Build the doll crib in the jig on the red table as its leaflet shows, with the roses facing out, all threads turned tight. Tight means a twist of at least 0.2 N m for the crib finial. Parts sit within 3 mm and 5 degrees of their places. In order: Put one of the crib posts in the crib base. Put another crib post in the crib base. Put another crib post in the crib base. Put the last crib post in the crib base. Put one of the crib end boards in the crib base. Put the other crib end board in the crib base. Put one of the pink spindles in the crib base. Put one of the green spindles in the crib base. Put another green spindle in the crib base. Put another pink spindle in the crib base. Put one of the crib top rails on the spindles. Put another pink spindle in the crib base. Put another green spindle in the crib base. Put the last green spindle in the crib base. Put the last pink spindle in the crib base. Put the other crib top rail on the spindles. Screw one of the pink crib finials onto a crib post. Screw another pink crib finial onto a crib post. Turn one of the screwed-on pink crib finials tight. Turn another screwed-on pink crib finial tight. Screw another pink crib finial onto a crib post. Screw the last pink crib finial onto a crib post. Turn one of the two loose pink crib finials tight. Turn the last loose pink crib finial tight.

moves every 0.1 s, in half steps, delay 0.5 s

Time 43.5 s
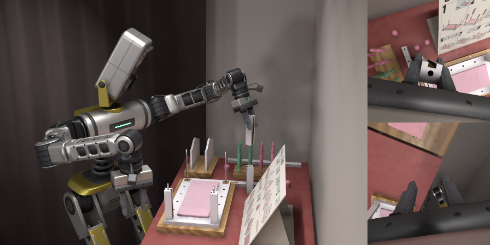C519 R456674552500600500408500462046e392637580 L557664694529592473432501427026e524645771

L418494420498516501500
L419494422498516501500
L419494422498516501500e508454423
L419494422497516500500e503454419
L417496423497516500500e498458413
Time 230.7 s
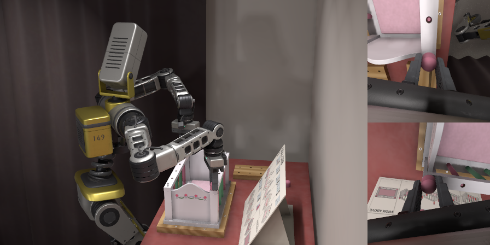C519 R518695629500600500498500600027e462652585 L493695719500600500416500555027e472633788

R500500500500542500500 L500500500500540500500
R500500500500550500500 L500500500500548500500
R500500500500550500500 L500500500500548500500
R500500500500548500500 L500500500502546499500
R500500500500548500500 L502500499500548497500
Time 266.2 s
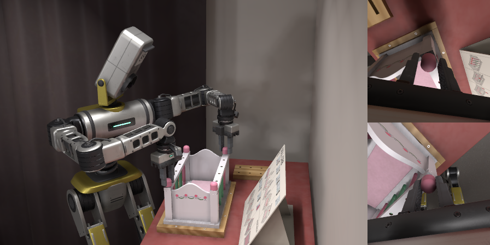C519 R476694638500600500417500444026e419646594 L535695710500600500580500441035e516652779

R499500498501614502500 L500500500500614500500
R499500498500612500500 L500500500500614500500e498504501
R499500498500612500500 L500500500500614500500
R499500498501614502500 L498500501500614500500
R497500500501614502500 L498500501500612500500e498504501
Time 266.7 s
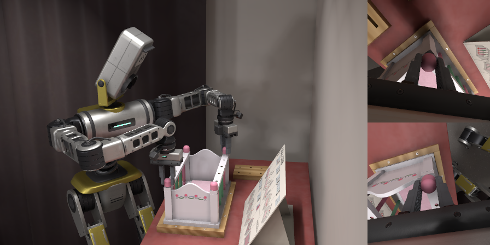C519 R476694638501600500410501544026e419646594 L535695710500600500529500404026e516653779

R497500500500614500500 L498500501500612500500
R497500500500614500500 L500500503500614500500
R497500500501614502500 L500500503502614499500e498502501
R497500500501612502500 L500500503502614499500
R498500501503612500500 L501500502502614499500
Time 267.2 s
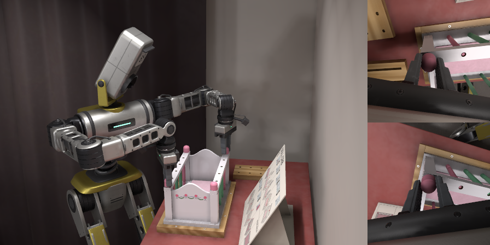C519 R477694638501600500493500600026e419644594 L535695710500600500431499427026e516653779

R498500501502614499500 L501500502502612499500e502504499
R498500501500614500500 L501500502500612500500
R498500501501614502500 L501500502500614500500
R498500501501614502500 L501500502499614498500e497502503
R498500501501598502510 L501500502499614498500
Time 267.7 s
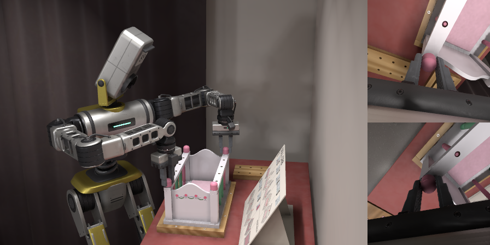C519 R476695638501600500582500557026e419642594 L534695710499600500403499523026e516653779

R500500500500520500500 L503500500500612497500
R500500500500436500500 L503500500500612497500e500504500
R500500500500394500500 L503500500499614498500
R500500500500388500500 L503500500500614500500
R500500500500388500500 L503500500500614500500e500504500
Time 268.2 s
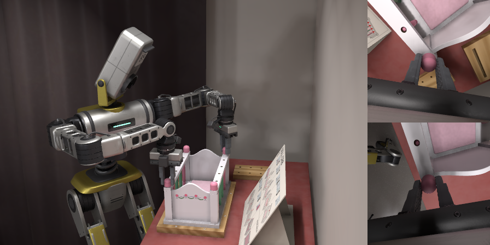C519 R476695638501600500591499458027e419641594 L534695710499600500471500596026e516653779

R501500502500386500500 L502500499500598500510
R503500500499386498500 L502500499499520498500
R500502500499386498500 L500500500500436500500
R499500498499386498500 L500500500500394500500e502502499
R500500500500386500500 L500500500500388500500
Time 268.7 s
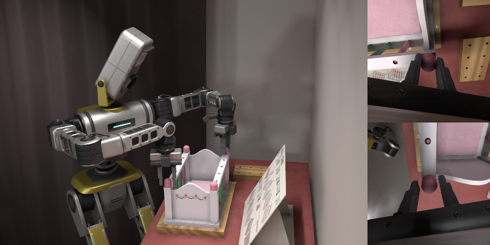C519 R476695638501600500598499520036e419643594 L534695710499600500568500573026e516654779

R500500500498388501500 L500500500500388500500
R500500500497388500500 L500500500498386501500
R500500500499386498500 L500500500500386500500e500502500
R500500500500394500500 L500500500500394500500
R500500500500434500500 L500500500500434500500
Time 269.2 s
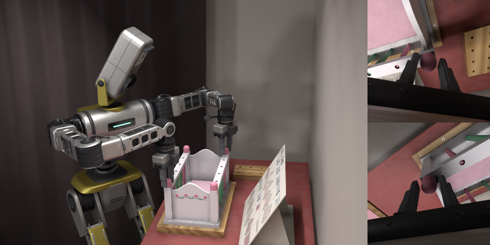C519 R476695638501600500531499595036e419645593 L535695710500600500549500587036e516654779

R500500500500476500500 L500500500500476500500
R500500500500496500500 L500500500500496500500
hold
R500500500500492500500 L500500500500492500500
R500500500500454500500 L500500500500454500500
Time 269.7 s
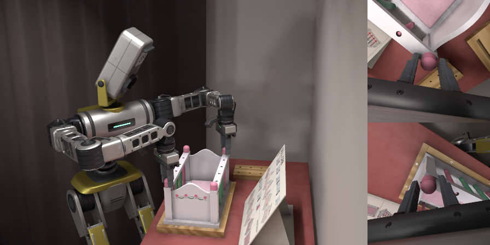C519 R476695638501600500438500579036e419646594 L535695710500600500454500589036e516654779

R500500500500412500500 L500500500500412500500e500502500
R500500500500392500500 L500500500500392500500
R500500500500388500500 L500500500500388500500
R500500500500386500500 L500500500498386501500e498498501
R500500500499386498500 L500500500498386501500
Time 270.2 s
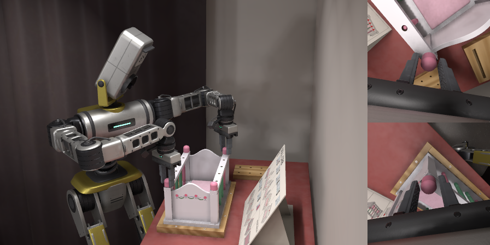C519 R476695638501600500430500571036e419646594 L535695710500600500445500583036e516653779

R500500500499388498500 L500500500500386500500e502502499
R500500500498388501500 L500500500500388500500
R500500500498386501500 L500500500500388500500
R501498502500386500500 L500500500498386501500e498500501
R500500500500386500500 L500498500498386501500
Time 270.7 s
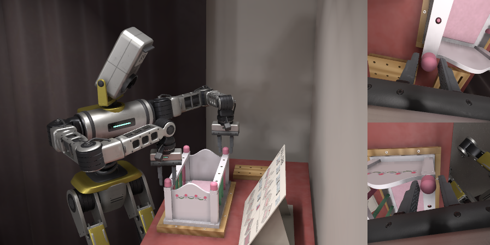C519 R476695638501600501402501480036e419647594 L535695710500600499400500499036e515653779

R500500500500402500464 L500500500500386500500
R500500500500480500500 L500500500500388500500e500500497
R500500500500564500500 L500500500500388500500
R500500500500606500500 L500500500498386501500
R500500500500614500500 L500502500498402501464e498502501
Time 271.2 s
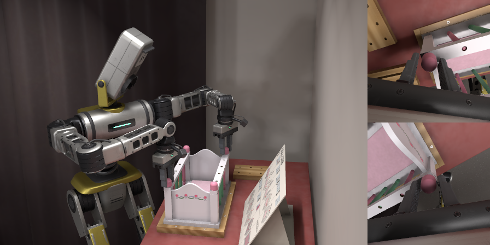C519 R476694638500600500468501405036e419648594 L534695710500600499451499413036e515653779

R500500500500614500500 L500500500500480500500
R500500500500612500500 L500500500500562500500
R499500498502612499500 L500500500500604500500
R499500498502614499500 L500500500500614500500e500504500
R499500498501614502500 L500500500502614499500
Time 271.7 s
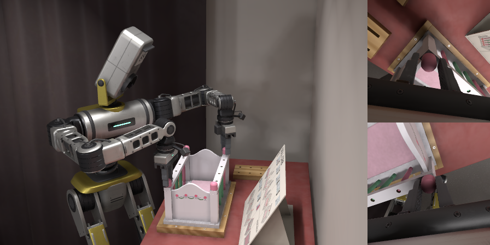C519 R476695638501600500447500415026e419647594 L534695710500600500549500413034e515652779

R499500498501614502500 L500500500502614499500
R499500498500614500500 L500500500500614500500e500504500
R499500498500614500500 L500500500500614500500
R499500498501612502500 L500500500500614500500
R499500498501612502500 L501500502500612500500e498502501
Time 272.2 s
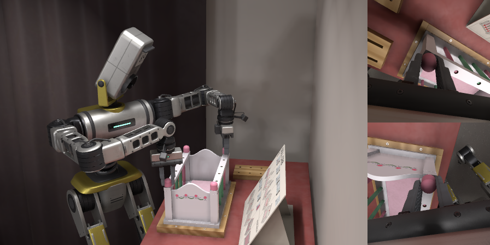C519 R476695638501600500400501504025e419647594 L534695710499600500487499401026e516653779

R499500498501614502500 L501500502500612500500
R499500498501614502500 L501500502500614497500
R497500500501614502500 L501500502500614497500e500504497
R497500500501614502500e497486500 L501500502500614500500
R497500500501614502500 L501500502500612500500
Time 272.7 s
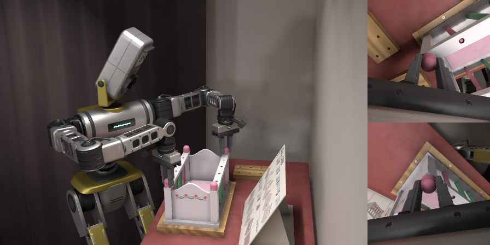C519 R476695638501600501452500588025e419646594 L534695710499600500408499462026e516653779

R497500500501614502500 L501500502500612497500
R498500501501612502500 L501500502500614497500
R498500501503612500500 L503500500499614498500e499504498
R500500500503614500500 L503500500500614500500
R500500500503614500500 L503500500500612500500
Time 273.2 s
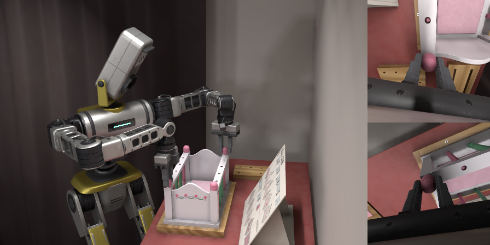C519 R476695638501600500553499585025e419643594 L534695710499600500420499561026e516654779

R500500500501614502500 L503500500499612498500e500504497
R500500500500598500510 L503500500499614498500
R500500500500520500500 L503500500499614498500
R500500500500436500500 L502500499499598498510
R500502500500396500500 L502500499500520500500e502504499
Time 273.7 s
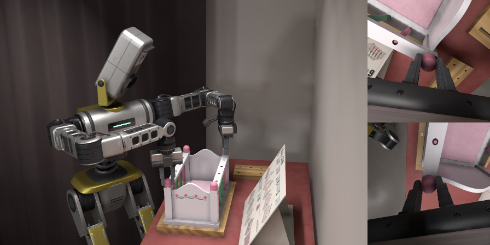C519 R476695638501600500600499497025e419641594 L534695710499600500513500599026e516653779

R500500500500388500500 L502500499500438500500
R500500500500386500500 L500500500500396500500
R500500500499386498500 L498500501500386500500
R500500500499386498500 L500500500500386500500e500502500
R500500500498386501500 L500500500500386500500
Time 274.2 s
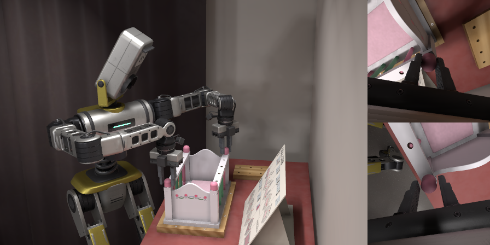C519 R476695638501600500598499479035e419641594 L534695710499600500587501550036e516654779

R500500500498386501500 L500500500500386500500
R500500500499388498500 L500500500500388500500e500500500
R500500500499388498500 L500500500500388500500
R500500500500386500500 L500500500500386500500
R501500502500386500500 L500500500500386500500e500500500
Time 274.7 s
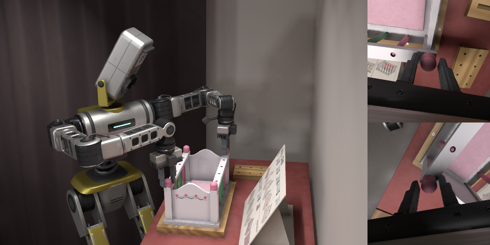C519 R476695638501600500567499574035e419643594 L535695710500600500509500600036e516654779

R500500500500388500500 L500500500500386500500
R500500500500388500500 L500500500500388500500
R500500500500386500500 L500500500498388501500e498502501
R500500500499386498500 L500500500498386501500
R500500500499386498500 L500500500500386500500
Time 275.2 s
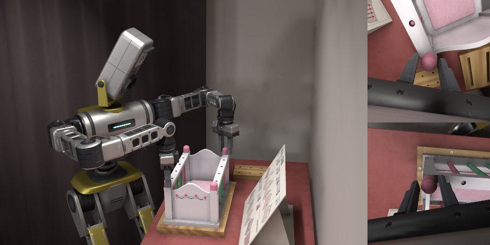C519 R476695638501600500469500595035e419645594 L535695710500600500419500558036e516653779

R500500500500386500500 L500500500500386500500e500500500
R500502500500388500500 L500500500500388500500
R500502500500388500500 L500500500498388501500
R500500500497386500500 L499500498498386501500e498500501
R500498500497386500500 L500500500500386500500
